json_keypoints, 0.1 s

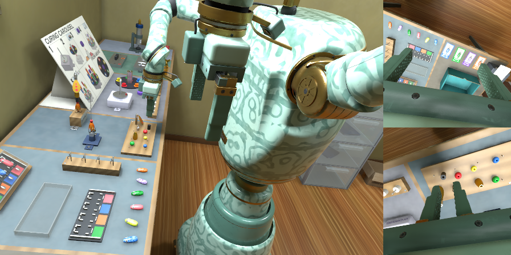R 373 -180 93, 0 0 -100, 23 97 0, 21. L 339 312 382, 0 0 -100, 0 100 0, 110. Base. Camera 456 663 578, -24 -81 -53, -97 18 16
{"right": {"points": [372.9, -180.1, 213.2, 368.5, -200.2, 93.2, 377.9, -159.9, 93.2]}, "left": {"points": [338.8, 311.8, 501.8, 338.9, 376.8, 381.7, 339.1, 246.8, 381.8]}, "base": [0.0, 0.0, 0.000]}

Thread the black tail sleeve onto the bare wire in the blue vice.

{"right": {"points": [373.3, -185.8, 191.8, 368.6, -205.9, 71.8, 378.7, -165.7, 71.8]}, "left": {"points": [338.9, 312.0, 501.6, 339.0, 377.0, 381.6, 339.2, 247.0, 381.6]}, "base": [-0.1, 0.0, 0.000]}
